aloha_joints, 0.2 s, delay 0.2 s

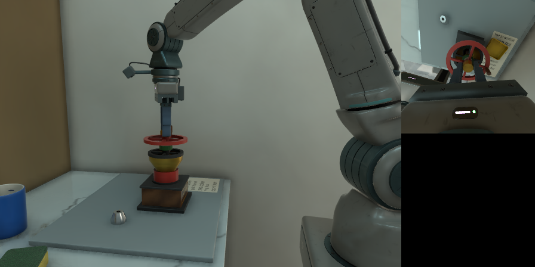R joints -13 18 -36 100 11 65 126, 510 -135 207, 0 -1 -100, 46 -89 1, 26. Torso joints 488. Camera 258 504 316, 24 -96 -17, -97 -25 1
[-0.223, 0.314, -0.632, 1.746, 0.198, 1.142, 2.194, 0.23, 0.488]

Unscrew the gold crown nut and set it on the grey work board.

[-0.126, 0.295, -0.510, 1.747, 0.156, 1.134, 1.567, 0.15, 0.488]
